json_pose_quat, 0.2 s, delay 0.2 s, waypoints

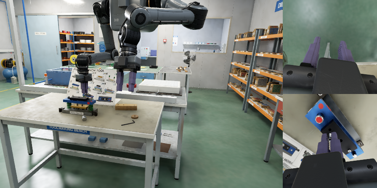R 289 -190 153, 0 0 -100, 98 -19 0, 9. L 546 337 301, 29 11 -95, 11 -99 -8, 42. Base. Camera 1094 741 463, -83 -50 -26, -52 85 2
{"right": {"position": [0.289, -0.190, 0.153], "rotation": [0.001, 0.771, 0.637, 0.000], "gripper": 0.009}, "left": {"position": [0.546, 0.337, 0.301], "rotation": [0.048, -0.986, -0.050, -0.152], "gripper": 0.042}, "base": [0.000, 0.000, 0.000]}

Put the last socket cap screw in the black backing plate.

{"right": {"position": [0.291, -0.186, 0.143], "rotation": [0.001, 0.772, 0.636, 0.000], "gripper": 0.000}}
